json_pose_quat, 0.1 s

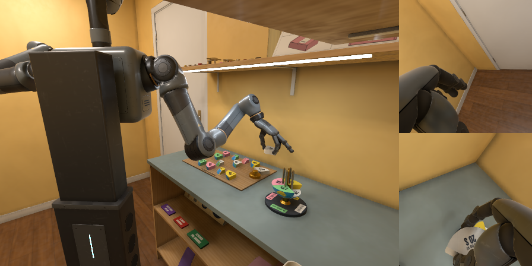R 223 -639 196, 7 5 -100, -56 -82 -8, 72, tips 17 33 123, 27 88 125, 6 153 101, -16 87 121. L 416 444 463, 0 -1 -100, -100 -1 0, 96, tips 17 13 122, 29 -106 123, 6 -107 125, -18 -107 121. Base. Camera -666 -384 495, 97 7 -25, 6 -100 -1
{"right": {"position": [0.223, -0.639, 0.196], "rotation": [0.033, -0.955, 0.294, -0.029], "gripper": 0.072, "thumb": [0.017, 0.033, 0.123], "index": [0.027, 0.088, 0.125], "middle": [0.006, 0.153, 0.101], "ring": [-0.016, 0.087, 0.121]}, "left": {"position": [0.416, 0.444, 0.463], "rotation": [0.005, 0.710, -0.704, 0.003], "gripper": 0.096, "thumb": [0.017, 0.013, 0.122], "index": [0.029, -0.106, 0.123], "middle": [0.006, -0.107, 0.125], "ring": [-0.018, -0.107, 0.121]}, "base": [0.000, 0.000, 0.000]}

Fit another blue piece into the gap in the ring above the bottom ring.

{"right": {"position": [0.168, -0.667, 0.201], "rotation": [0.028, -0.887, 0.459, -0.030], "gripper": 0.057, "thumb": [0.018, 0.039, 0.121], "index": [0.026, 0.082, 0.125], "ring": [-0.016, 0.086, 0.121]}}
